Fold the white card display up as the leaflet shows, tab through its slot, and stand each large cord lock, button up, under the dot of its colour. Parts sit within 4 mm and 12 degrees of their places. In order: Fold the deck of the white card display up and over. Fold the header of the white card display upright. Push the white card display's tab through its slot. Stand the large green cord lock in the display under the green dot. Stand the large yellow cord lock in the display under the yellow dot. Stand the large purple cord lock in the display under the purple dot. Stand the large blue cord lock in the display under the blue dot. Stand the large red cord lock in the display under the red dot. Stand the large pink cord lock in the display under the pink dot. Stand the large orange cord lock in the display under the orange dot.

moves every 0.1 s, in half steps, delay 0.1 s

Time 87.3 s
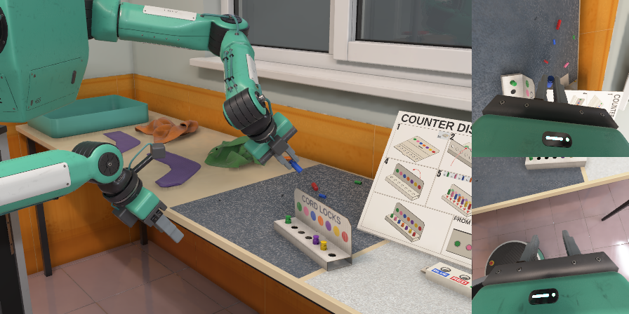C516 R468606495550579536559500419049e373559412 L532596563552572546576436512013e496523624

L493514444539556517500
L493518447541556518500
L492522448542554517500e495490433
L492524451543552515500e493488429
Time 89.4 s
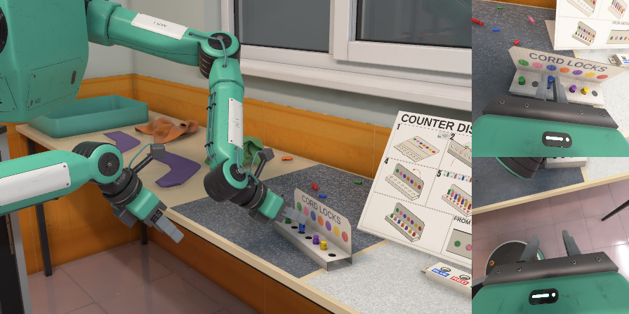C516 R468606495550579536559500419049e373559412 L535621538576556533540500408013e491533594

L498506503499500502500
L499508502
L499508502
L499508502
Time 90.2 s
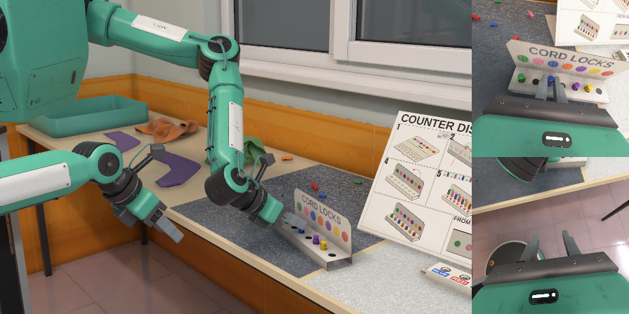C516 R468606495550579536559500419049e373559412 L535624538575558533540500408013e490535594

L499508502500500500510
L498504503500500500508
hold
hold
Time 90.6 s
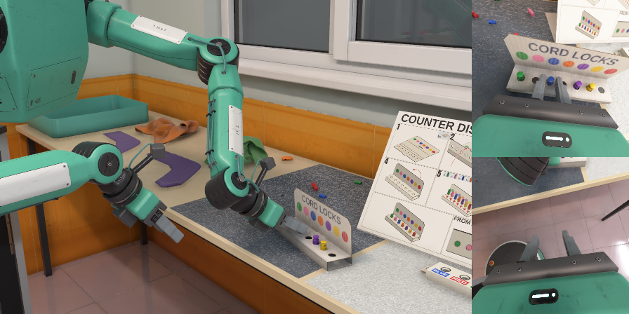C516 R468606495550579536559500419049e373559412 L535626538575558533540501408021e490536594

L499498502
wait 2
L482482495
L467466487
L461456483498500499500
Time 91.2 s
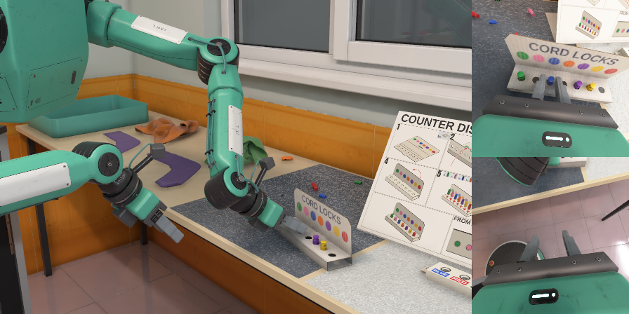C516 R468607495550579536559500419049e373559412 L534625538575558533540501408021e490536594

L463456487497496498500
L474452499486484495500
L488450511473472493500
L499450523462462491500e512484535
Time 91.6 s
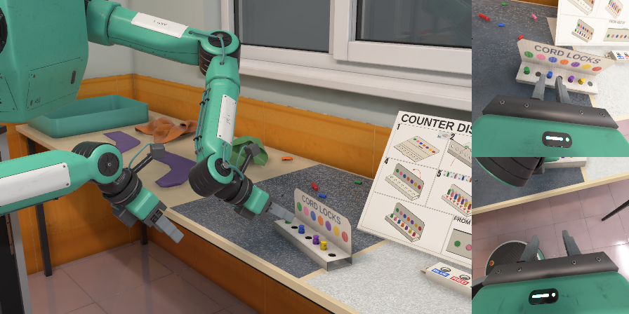C516 R468606495550579537559500419049e373559412 L527616535574558534544496410021e491532594

L504450532455454488500
L511452537454450485500
L512460540454450485500
L513466541457450485500
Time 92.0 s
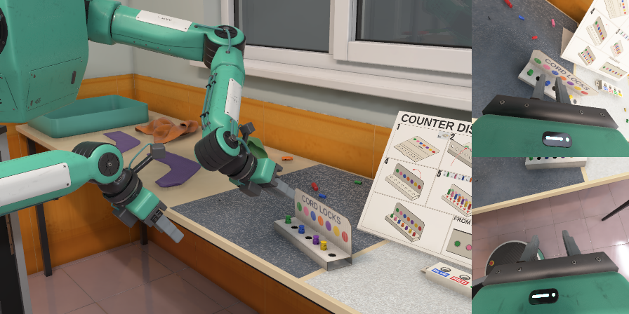C516 R468606495550579536559500419049e373559412 L528606541567563538567468433021e494529604

L515470545457446485500
L514474546460446484500
L515476549461446483500e499512543
L516478550462446481500e498510545
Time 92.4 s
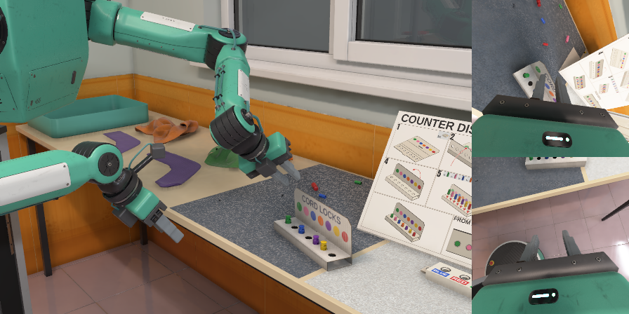C516 R468606495550579536559500419049e373559412 L531600549559569542581446475021e494532614

L518482551464444482500e496516541
L517486553465444481500e494518540
L519486554468442480506
L519488554468442480500
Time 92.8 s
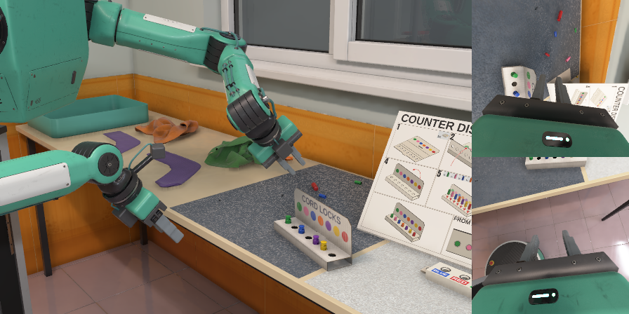C516 R468606495550579536559500419049e373559412 L535596559551573546573436523021e494534624

L517492556470442480516
L519494557472440478500
L519498557473440479509
L520498555474440477500e491516528
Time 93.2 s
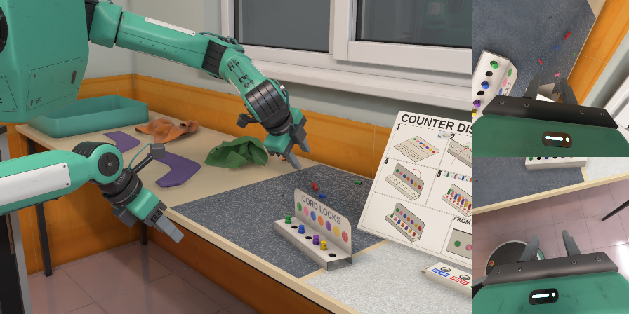C516 R468606495550579536559500419049e373559412 L540595570541577549545436563040e492539632

L520502555477440477500e490514525
L519504554477440477500e491518520
L517508553480440476500e489522516
L517510553483438476500e489522512
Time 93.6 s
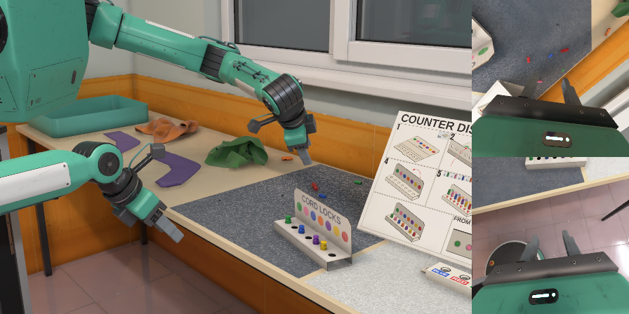C516 R468606495550579536559500419049e373559412 L544595581531580551502445584049e490543638

L516512550483438476500e489520509
L518514551484436474500
L516516550485436475500
L514520546488436475500
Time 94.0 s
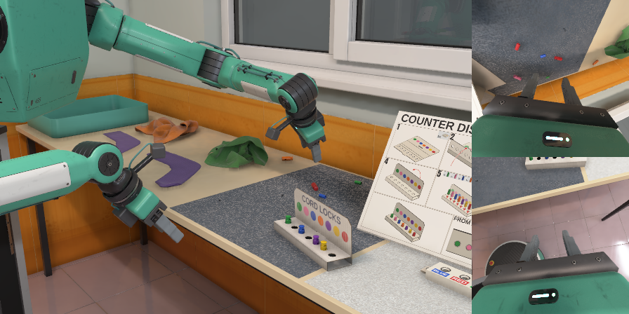C516 R468606495550579536559500419049e373559412 L548598591521582553456459580049e487547640

L514524544491438474500
L513528541494438474500
L512532540494436474500e495518487
L509536536495436475500e497514483
